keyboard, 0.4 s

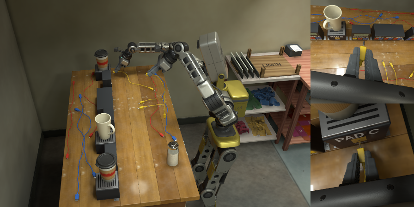R -273 1269 2008, -57 82 -8, -13 0 99, 11. L -24 917 1428, -71 70 6, 9 0 100, 11. Base. Camera 2411, 0 61 79, 100 0 0

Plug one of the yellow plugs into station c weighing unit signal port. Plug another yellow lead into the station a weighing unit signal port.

R> a12 s1 x11 L> a38 r1 s81 q10 x11
